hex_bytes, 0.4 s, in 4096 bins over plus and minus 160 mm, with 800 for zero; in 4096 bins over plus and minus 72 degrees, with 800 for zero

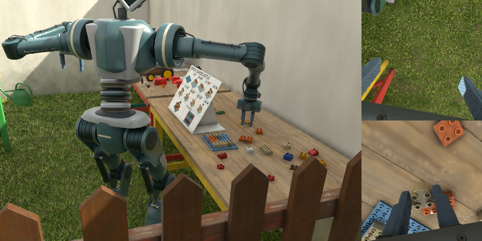R 341 581 1424, -4 100 -4, 91 2 -42, 30. L -577 370 1655, 0 100 0, -93 0 36, 110. Base. Camera 653, 1 37 93, 100 -2 0

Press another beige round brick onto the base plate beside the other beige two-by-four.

5C457381284F7BDB5CFFF800800800800800800000800800800
